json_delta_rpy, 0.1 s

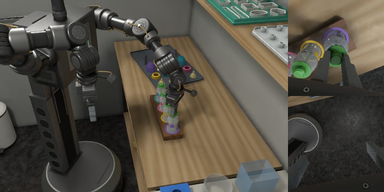R 394 -362 1180, 0 1 -100, 53 -85 0, 110. L 627 -11 949, 0 0 -100, -16 -99 0, 22. Base. Camera 854 -1061 1855, -27 75 -61, 94 35 1

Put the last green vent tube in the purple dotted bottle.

{"left": {"position": {"x": -0.4, "y": -0.1, "z": -2.8}, "grip": 0.16}}
